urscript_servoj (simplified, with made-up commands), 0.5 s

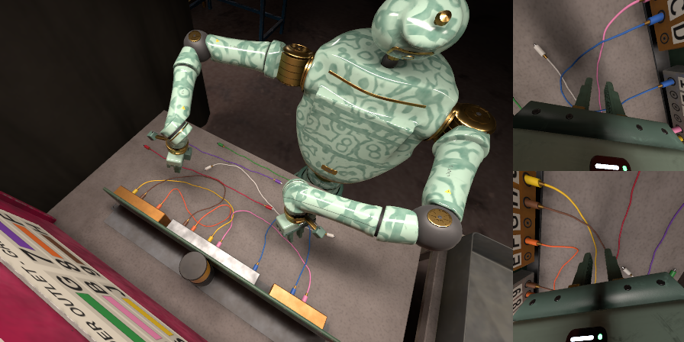R joints 109 79 -123 105 -130 84 -111, 418 -489 105, 10 -19 -98, -89 -46 0, 24. L joints 94 2 -108 91 -131 102 -65, 427 -4 96, 14 22 -97, 82 -57 -1, 23. Torso joints 373. Base. Camera 686 -28 842, -47 -24 -85, -50 86 4
right: servoj([1.9017, 1.3720, -2.1462, 1.8367, -2.2689, 1.4586, -1.9311])
right: rq_move(200)
left: servoj([1.6493, 0.0315, -1.8921, 1.5921, -2.2900, 1.7745, -1.1278])
left: rq_move(201)
set_torso([0.373])
set_base([0.000, 0.000, 0.0000])

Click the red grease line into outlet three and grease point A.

right: servoj([1.8842, 1.5060, -2.1157, 1.6084, -2.2532, 1.4333, -2.0474])
left: servoj([1.5687, -0.0603, -1.8301, 1.5834, -2.3286, 1.9264, -0.7719])
set_torso([0.374])
set_base([0.000, 0.000, -0.0001])
